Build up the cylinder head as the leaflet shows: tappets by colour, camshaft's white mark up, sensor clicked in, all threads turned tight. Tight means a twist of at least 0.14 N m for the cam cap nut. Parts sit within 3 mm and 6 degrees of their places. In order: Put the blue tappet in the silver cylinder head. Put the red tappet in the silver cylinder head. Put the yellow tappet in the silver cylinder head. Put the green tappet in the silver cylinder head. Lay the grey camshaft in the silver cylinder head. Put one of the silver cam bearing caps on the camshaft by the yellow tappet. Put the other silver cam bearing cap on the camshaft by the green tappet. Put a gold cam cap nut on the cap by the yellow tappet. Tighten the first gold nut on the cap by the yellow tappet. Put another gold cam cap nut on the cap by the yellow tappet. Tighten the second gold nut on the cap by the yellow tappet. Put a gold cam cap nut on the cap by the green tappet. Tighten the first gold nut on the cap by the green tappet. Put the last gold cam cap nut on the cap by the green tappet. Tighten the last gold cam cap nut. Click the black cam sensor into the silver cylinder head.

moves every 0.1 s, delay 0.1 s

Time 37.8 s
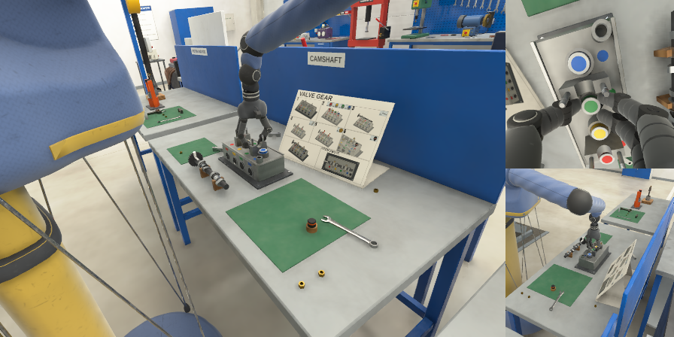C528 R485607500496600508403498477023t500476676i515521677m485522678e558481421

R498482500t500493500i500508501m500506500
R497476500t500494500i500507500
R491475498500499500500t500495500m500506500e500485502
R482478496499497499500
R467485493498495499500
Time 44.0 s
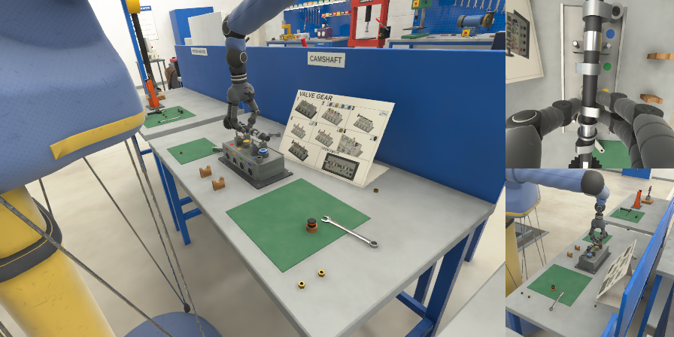C528 R476594512500600501415500448019t500476675i515516678m485519678e547465443

R499512498m500475488
R499512499
R498510501
R498507501
R498504500e500502500
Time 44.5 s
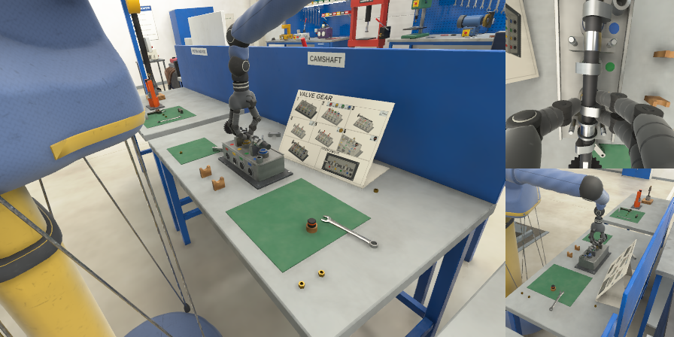C528 R476602512498600503415500448019t500476675i515516678m485519678e548471441

R498503499e500501500
R499500499e500500500
hold
hold
hold
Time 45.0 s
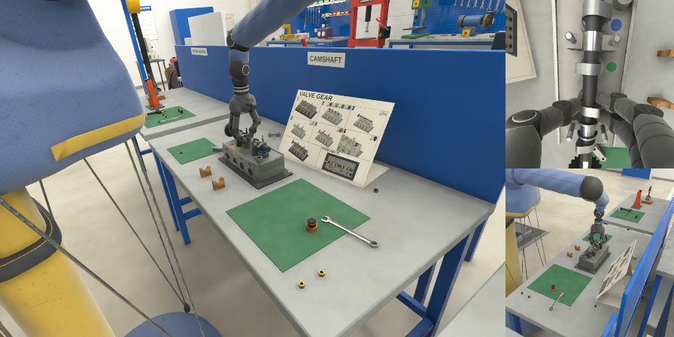C528 R476604512498600503415500448019t500476675i515516677m485519677e547471442

R499501499t500523490i500481492m500481492
Rt500508497i500493498m500493498
Rt500499500i500501500m500501500
Rt500498500i500502500m500502500
R499501500t500498500i500503500m500503500
Rt500497500i500504500m500503500
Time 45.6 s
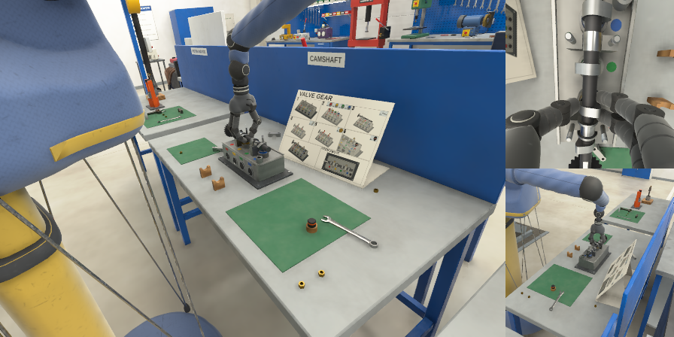C528 R476604512498600503415500448023t500474676i515518678m485521678e548472442

Rt500497500m500503500
Rt500499500i500502500
R498497499t500501500i500506500m500503500
R498492500
R498486500t500497501i500508500m500505500
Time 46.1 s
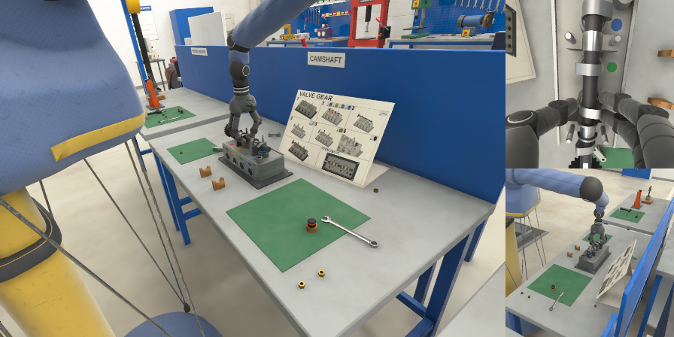C528 R476605512498600503415500448030t500471676i515523678m485525678e548472442

R498478500t500487501i500514500m500513500
R498473501t500483500i500517500m500517500
R493471508499502500500t500487500m500513500
R485472518499505500500
R474476532499510500500e479490530
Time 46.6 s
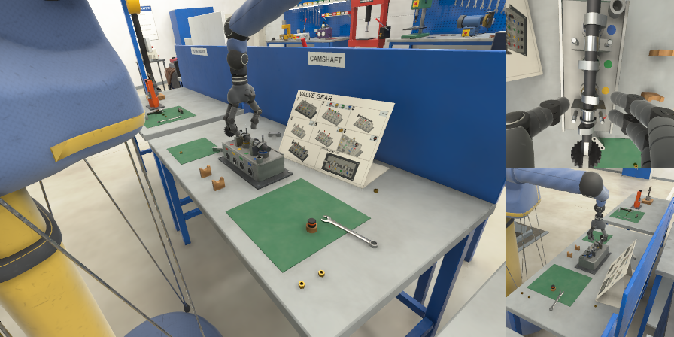C528 R475594513498600503414500448062t500456676i515542678m485542678e548465442

R465479544499516500500e471494540
R459486552499521500500e463501547
R457494554499524499500e458509549
R457504553499525499500e454517549
R459514548500525499500e454521543
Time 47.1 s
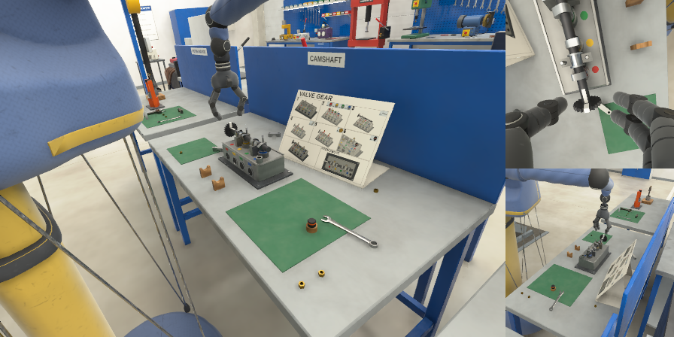C528 R457585536498600502403499477066t500455676i515544678m485544678e530463463

R465520540500523499500e455507537
R473532528500520499500e462513529
R481543517501518500500e475529517
R487554506501518500500e483545509
R494552500501515499500e489541503
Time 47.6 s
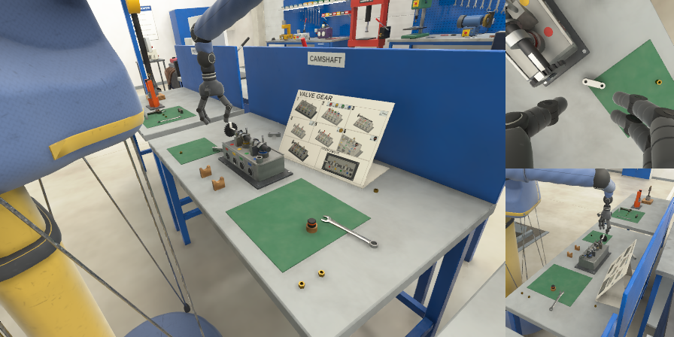C528 R440602555499600499402500520067t500455677i515544678m485544678e507477481

R498546496501511499500
R500531495
R500518497501502500500
R499508498
hold
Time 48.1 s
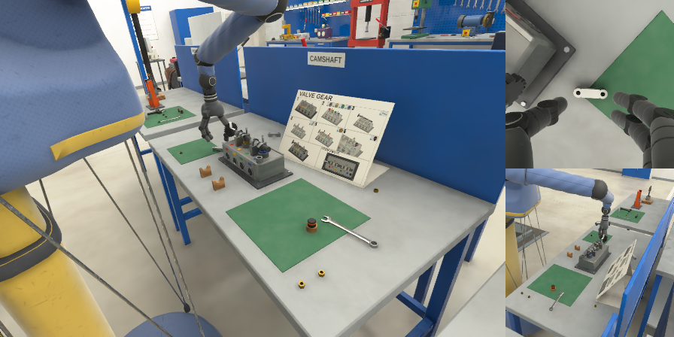C528 R439620554500600500406500534067t500455677i515544678m485544678e505488481

hold
hold
R499505498
R499511497
R499519497
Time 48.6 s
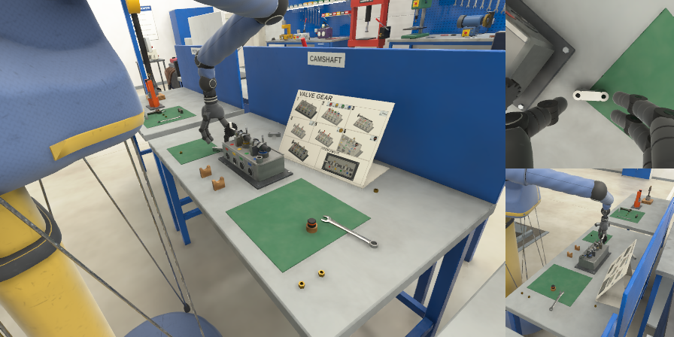C528 R439622553500600500406500534067t500455677i515544678m485544678e505489481

R499523499t500504500i500496500m500496500
R499520499t500505500i500495500m500495500
R499512499t500505500m500495500
R499505499t500505500i500495500m500495500
Rt500505500i500495500m500495500
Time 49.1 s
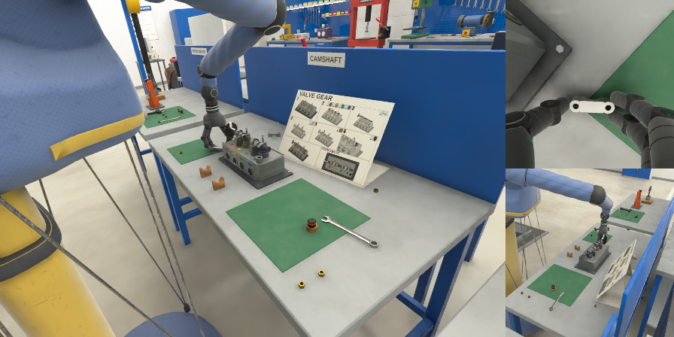C528 R439631553500600500406500534057t500459677i515540678m485539678e503496481

Rt500499500i500500501m500500501
Rt500506499i500497500m500496500
Rt500512497i500492498m500491498
Rt500517496i500488497m500487497
R499498500
R499492500t500516496i500487497m500488497e499494502
R499484501500499500500e500487503
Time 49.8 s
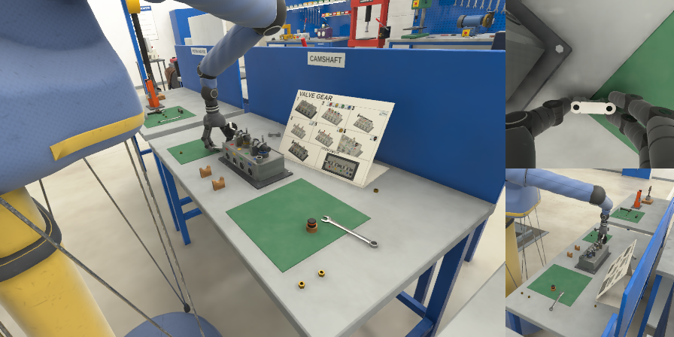C528 R439631553500600500406500534051t500463676i515538678m485536678e503496480

R499471504500496500500
R499458506500491500500
R501445507500485500500
R505437506500481500500
R511439497499479500500e512451497
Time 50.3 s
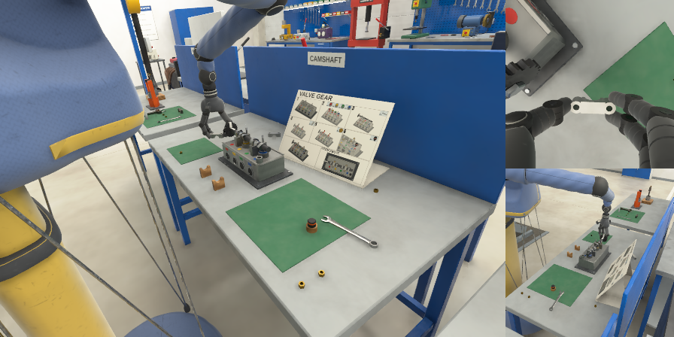C528 R440611555500600501402500518051t500463676i515537678m485535678e506483481

R518445487499478500500
R526452474499476500500
R532459463499475500500
R537468454499475500500e540467463
R539478449499476500500e543473457
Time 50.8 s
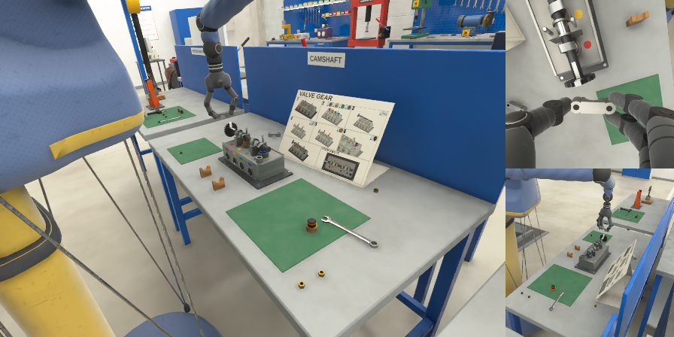C528 R453585544500600501403500475051t500463676i515537678m485535677e519459473

R538492450499479500500e539484458
R534502454499484500500e534492461
R525514465499490500500
R516519478499495500500
R507519489
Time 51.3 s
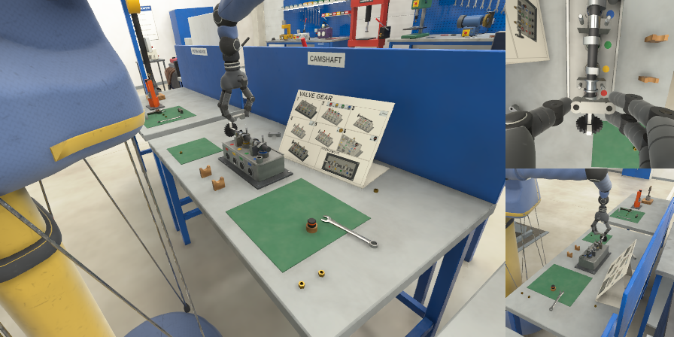C528 R472587521499600501415500447051t500463676i515537678m485535677e540452452

R501515496
R499507500
hold
hold
hold
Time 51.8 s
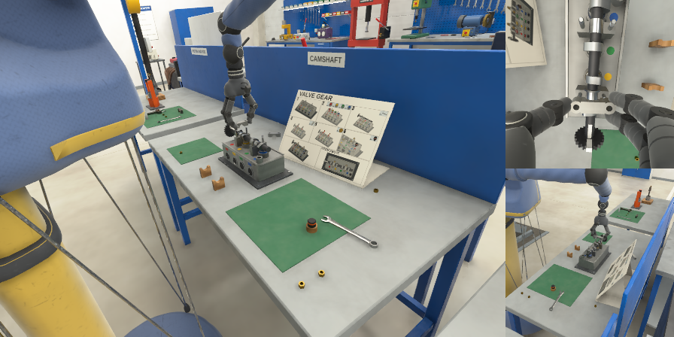C528 R473591520499600500415500447051t500463676i515537678m485535677e540455451

R498504500499500501500
R499509501499501501500
R499512500
R499511500
R498511500
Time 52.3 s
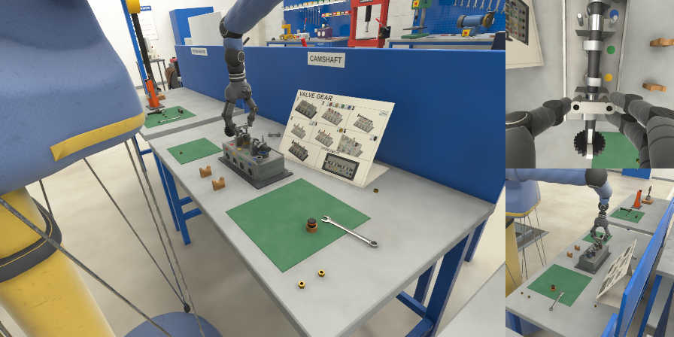C528 R473595520498600499415498448051t500463676i515537678m485535677e540458452

R498510499
R498510499e499507502
R499509499e497506503
R499506500
hold
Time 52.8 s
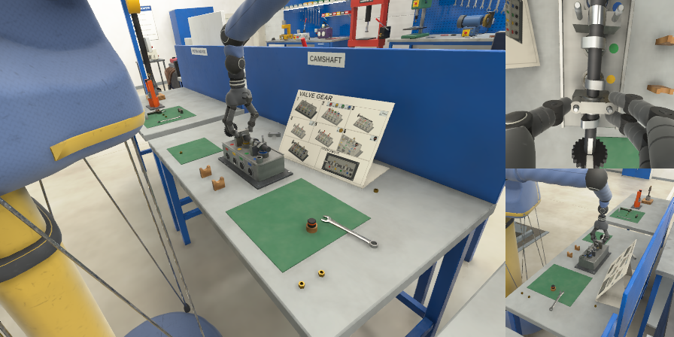C528 R472601520498600499414498448051t500463676i515537677m485535677e539462453

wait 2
Rt500512498i500490499m500492499
Rt500504500i500497500m500497500
Rt500499500i500501500m500501500
Rt500498500i500502500m500502500
Rt500497500i500503500m500503500
Rt500497500i500503500m500503500
hold
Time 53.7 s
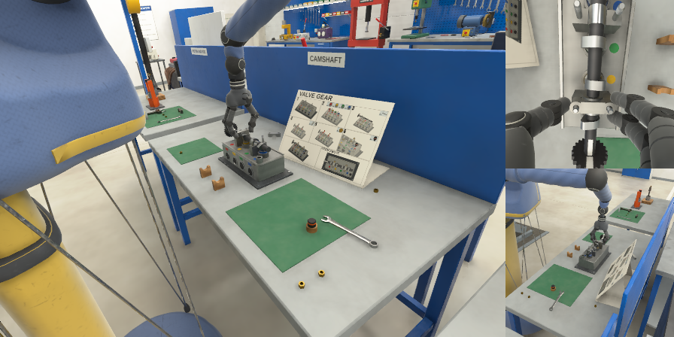C528 R473601520498600500414498448058t500459676i515541678m485539678e539462453

hold
R498497500i500499500
R498491500
R498484500i500499500m500501500
R499474500t500499500m500502500
R499468500i500501500
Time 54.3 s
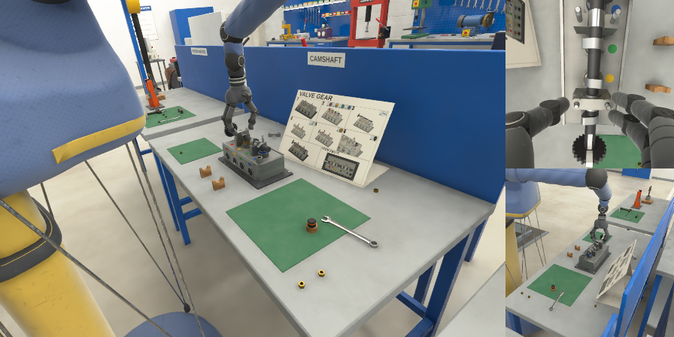C528 R472597520498600500414498448060t500458676i515541678m485540678e540460452

R499471499499500500500t500499500
R498479499
R498489500
R499496501
hold
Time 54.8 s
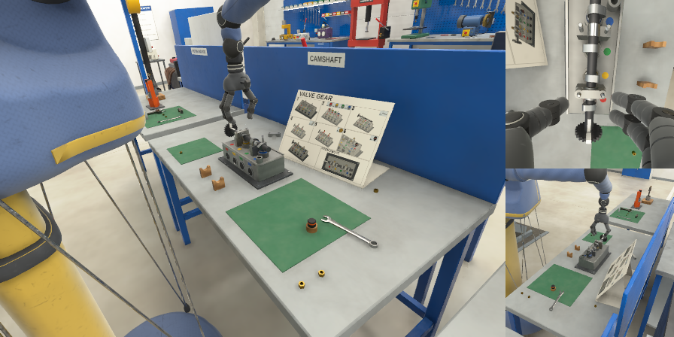C528 R472586520498600499415498448062t500457676i515542678m485541678e541453450

hold
B500500501
B500500511
B500500528
B500500544
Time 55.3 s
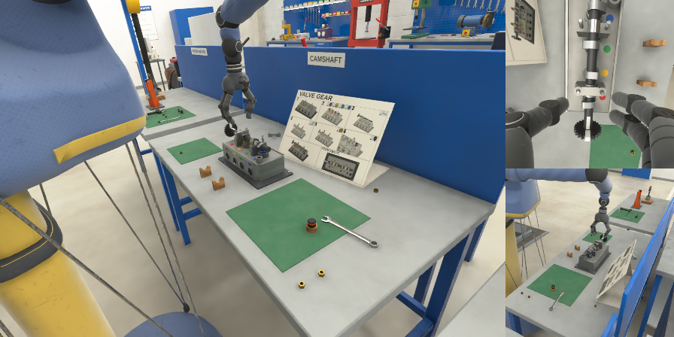C528 R468586523498600499416498445062t500457676i515542678m485541678e538453456

B500500551
B500500547
B500500534
B500500516
hold
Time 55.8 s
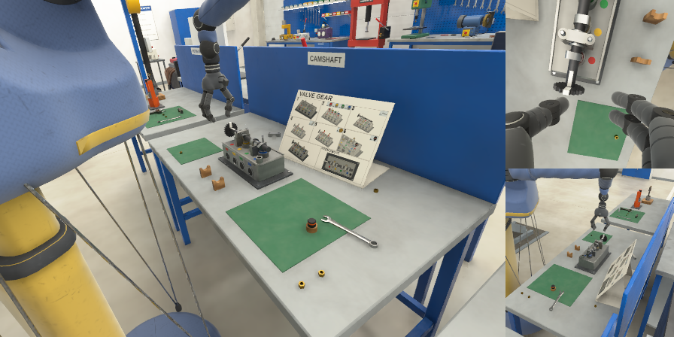C528 R448586535499600498425498434062t500457676i515542678m485541678e527453478

hold
hold
hold
hold
hold
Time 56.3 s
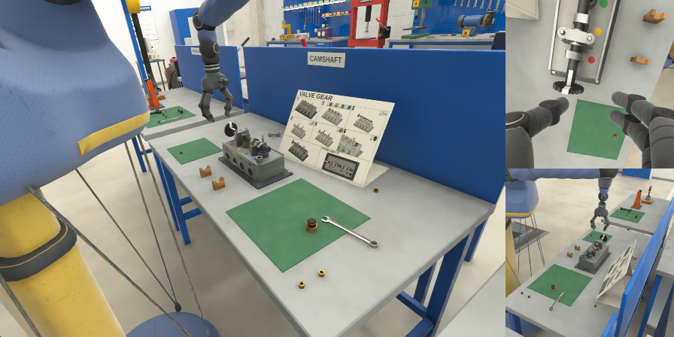C528 R448586535498600499425498434062t500457676i515542678m485541678e527453478

hold
R500499500t500499500i500501500m500501500
R504499504500501500500t500497500i500502500m500503500
R511500511500503500500
R522500522500507500500
